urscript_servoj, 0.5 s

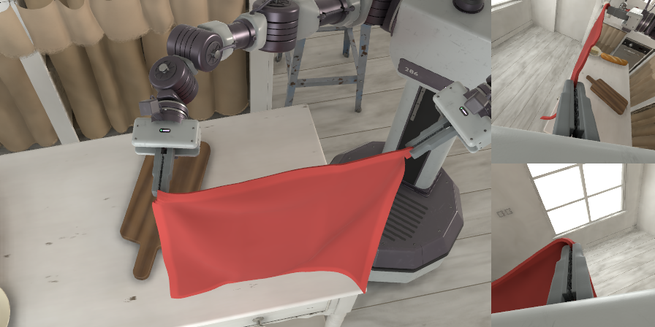R joints 112 20 -77 15 -39 27 -108, 863 -229 1315, 86 50 -11, 50 -86 0, 2. L joints 155 37 -114 109 -42 6 -33, 566 70 1317, 76 -48 -44, -53 -85 1, 2. Torso joints 638. Camera 1166 153 2175, -43 -30 -85, -55 83 -1
servoj([1.9510, 0.3447, -1.3464, 0.2699, -0.6887, 0.4676, -1.8786]) # right
rq_move(250) # right
servoj([2.7031, 0.6436, -1.9833, 1.9092, -0.7308, 0.1009, -0.5749]) # left
rq_move(249) # left
set_torso([0.638])

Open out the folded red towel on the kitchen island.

servoj([1.9583, 0.3320, -1.3726, 0.2499, -0.6703, 0.4774, -1.8601]) # right
rq_move(255) # right
servoj([2.7034, 0.6444, -1.9849, 1.9067, -0.7312, 0.1044, -0.5870]) # left
rq_move(255) # left
